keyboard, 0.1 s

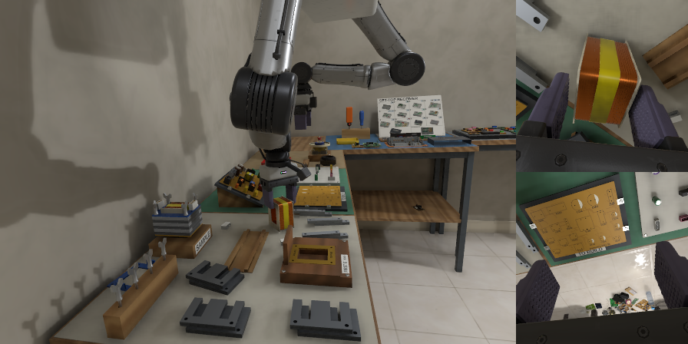R 153 125 1125, 0 100 0, 30 0 95, 94. L 41 300 832, 0 100 0, -90 0 -44, 60. Base. Camera 379, -2 25 97, 100 7 0

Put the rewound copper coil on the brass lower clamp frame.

L> f4
